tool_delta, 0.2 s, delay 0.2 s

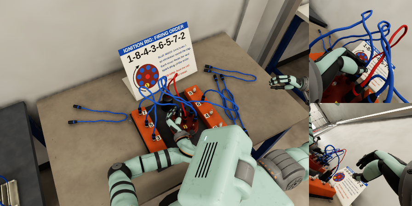R 507 817 644, -86 48 14, -48 -87 3, 22, tips 12 22 104, 20 57 105, 5 57 105. L 77 876 560, 33 -3 94, 94 1 -33, 3, tips 13 -30 106, 22 -45 106, 6 -46 107. Base. Camera 1052, -2 83 56, 100 3 0

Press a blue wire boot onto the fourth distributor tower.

R500500500500500500501t500500500i500500500m500501500 L492500503500500500497t503471487i494515494m498514492 B500500500
